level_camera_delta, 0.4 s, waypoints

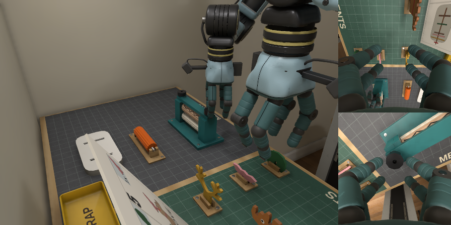R 117 300 592, 0 100 0, 6 0 100, 35, tips 19 -26 131, 19 26 131, -19 25 131, -19 -25 131. L 146 216 320, 1 100 0, -89 0 -46, 40, tips 19 28 131, 19 -28 131, -19 -28 131, -19 28 131. Base. Camera 411, -1 46 89, 100 3 0

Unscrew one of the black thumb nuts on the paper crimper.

R500504500500500500487t500506500i500495500m500495500r500505500 L500500500t500500500i500500500m500500500r500500500 B500500500
